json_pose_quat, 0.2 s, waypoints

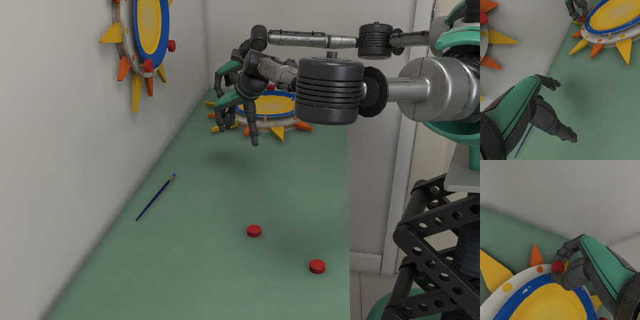R 751 -157 57, 0 0 -100, 100 -6 0, 20, tips 15 28 124, 24 62 125, 6 64 125, -10 43 55, -22 42 50. L 543 161 104, -1 0 -100, -91 41 0, 96, tips 15 12 123, 24 -106 124, 6 -106 125, -9 -40 66, -21 -39 60. Base. Camera 18 1131 603, 42 -78 -46, -89 -46 -3
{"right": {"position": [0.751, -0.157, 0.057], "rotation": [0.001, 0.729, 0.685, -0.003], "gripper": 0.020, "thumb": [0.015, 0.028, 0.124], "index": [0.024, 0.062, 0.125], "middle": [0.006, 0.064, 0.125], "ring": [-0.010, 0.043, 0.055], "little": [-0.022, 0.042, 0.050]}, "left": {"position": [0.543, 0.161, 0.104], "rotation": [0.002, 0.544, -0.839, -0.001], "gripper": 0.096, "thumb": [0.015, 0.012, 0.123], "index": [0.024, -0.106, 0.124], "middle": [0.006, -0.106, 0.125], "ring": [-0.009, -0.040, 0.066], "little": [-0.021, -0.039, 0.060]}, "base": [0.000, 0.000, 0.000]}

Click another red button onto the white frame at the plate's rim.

{"right": {"gripper": 0.006, "thumb": [0.015, 0.031, 0.123], "index": [0.024, 0.061, 0.124], "middle": [0.006, 0.062, 0.125], "ring": [-0.010, 0.043, 0.056]}, "left": {"index": [0.024, -0.106, 0.125], "middle": [0.007, -0.106, 0.125], "ring": [-0.010, -0.041, 0.066]}}
